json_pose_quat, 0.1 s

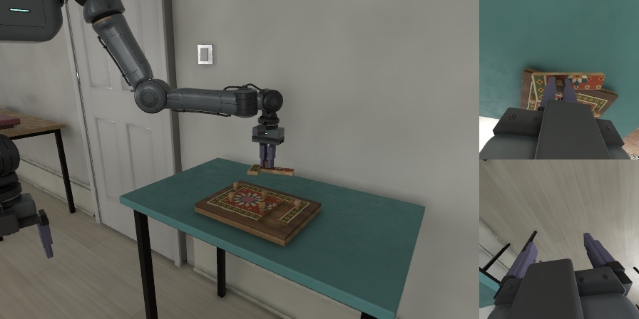R 387 -60 66, 0 0 -100, 0 -100 0, 94. L 359 642 103, 0 0 -100, 94 34 0, 16. Base. Camera 1034 -46 434, -73 61 -32, 64 77 0
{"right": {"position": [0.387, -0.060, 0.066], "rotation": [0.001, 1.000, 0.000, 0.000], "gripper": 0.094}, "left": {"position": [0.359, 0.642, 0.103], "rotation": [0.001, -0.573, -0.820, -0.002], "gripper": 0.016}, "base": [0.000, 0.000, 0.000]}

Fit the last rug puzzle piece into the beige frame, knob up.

{"right": {"position": [0.387, -0.059, 0.066]}, "left": {"position": [0.400, 0.608, 0.103], "rotation": [-0.003, -0.443, -0.896, -0.001], "gripper": 0.000}}
